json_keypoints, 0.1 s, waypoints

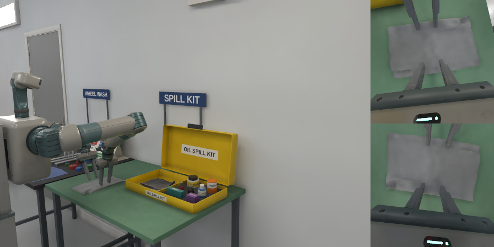R 522 57 34, 0 26 -97, 100 0 0, 46. L 521 191 36, 0 -42 -91, -100 0 0, 44. Base. Camera -503 -1559 697, 73 66 -16, 67 -74 -1
{"right": {"points": [522.4, 25.6, 150.2, 489.2, 56.7, 34.3, 555.7, 56.5, 34.3]}, "left": {"points": [521.2, 241.9, 145.2, 488.8, 191.1, 36.6, 553.1, 191.3, 36.3]}, "base": [0.0, 0.0, 0.000]}

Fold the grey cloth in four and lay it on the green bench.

{"right": {"points": [523.5, 22.5, 133.8, 490.2, 53.7, 18.0, 556.6, 53.3, 17.9]}, "left": {"points": [520.4, 243.6, 128.7, 488.0, 193.2, 19.8, 552.3, 192.9, 19.8]}, "base": [0.3, -0.2, -0.001]}
